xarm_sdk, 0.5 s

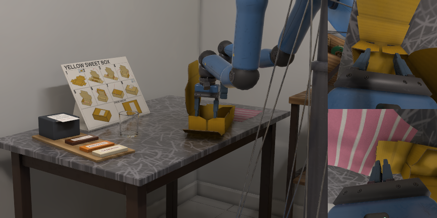R 540 -240 842, -3 6 -100, -77 63 6, 9. L 392 57 827, 2 1 -100, 88 47 2, 66. Base. Camera -893 1571 1271, 70 -69 -21, -70 -71 1
right.set_servo_cartesian([540.0, -240.1, 841.9, 176.5, 1.7, -129.2])
right.set_gripper_position(83)
left.set_servo_cartesian([392.4, 56.7, 826.8, 178.8, 0.1, 118.1])
left.set_gripper_position(596)
base.move(0.0, 0.0, 0.0)

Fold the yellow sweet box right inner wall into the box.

right.set_servo_cartesian([575.2, -270.8, 777.8, 177.0, -0.2, -149.6])
right.set_gripper_position(66)
left.set_servo_cartesian([390.9, 59.1, 812.5, 179.8, -0.1, 117.9])
left.set_gripper_position(613)
base.move(0.0, 0.1, 0.0)
